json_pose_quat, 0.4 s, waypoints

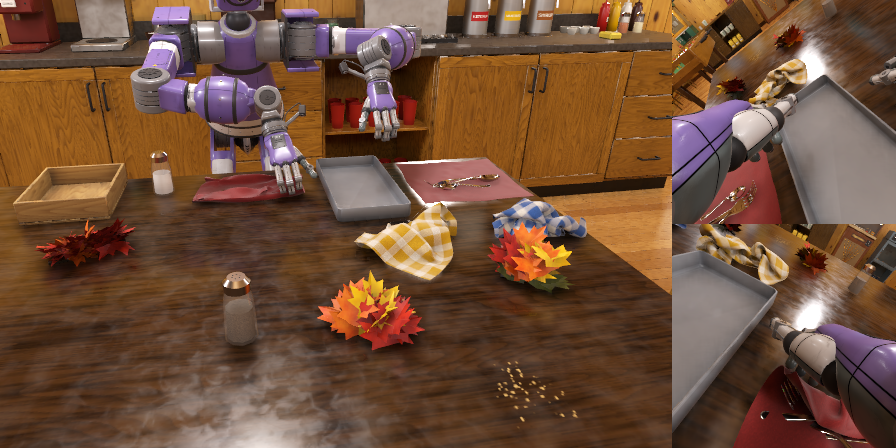R 561 104 767, 1 17 -98, 100 0 1, 0, tips 64 95 80, 23 81 105, 5 84 111, -14 79 106. L 519 321 871, 1 0 -100, -100 0 -1, 0, tips 64 -96 80, 23 -81 105, 5 -84 111, -13 -78 106. Base. Camera 1770 -12 1258, -88 16 -44, 18 98 0
{"right": {"position": [0.561, 0.104, 0.767], "rotation": [0.060, -0.704, -0.705, -0.064], "gripper": 0.000, "thumb": [0.064, 0.095, 0.080], "index": [0.023, 0.081, 0.105], "middle": [0.005, 0.084, 0.111], "ring": [-0.014, 0.079, 0.106]}, "left": {"position": [0.519, 0.321, 0.871], "rotation": [0.005, -0.708, 0.707, -0.005], "gripper": 0.000, "thumb": [0.064, -0.096, 0.080], "index": [0.023, -0.081, 0.105], "middle": [0.005, -0.084, 0.111], "ring": [-0.013, -0.078, 0.106]}, "base": [0.000, 0.000, 0.000]}

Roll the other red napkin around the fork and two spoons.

{"right": {"position": [0.549, 0.102, 0.786], "index": [0.023, 0.080, 0.105], "middle": [0.004, 0.085, 0.112], "ring": [-0.013, 0.079, 0.106]}, "left": {"thumb": [0.064, -0.095, 0.080], "ring": [-0.013, -0.079, 0.106]}}
